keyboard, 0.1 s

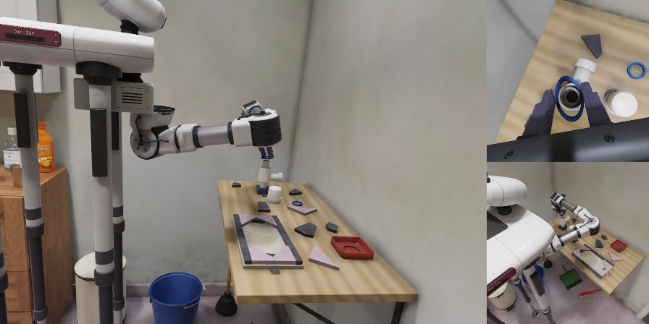R 132 286 1328, 39 85 35, 66 0 -75, 36. Base. Camera 463, 2 24 97, 100 -9 0

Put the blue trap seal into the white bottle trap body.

> d1 f1 x1
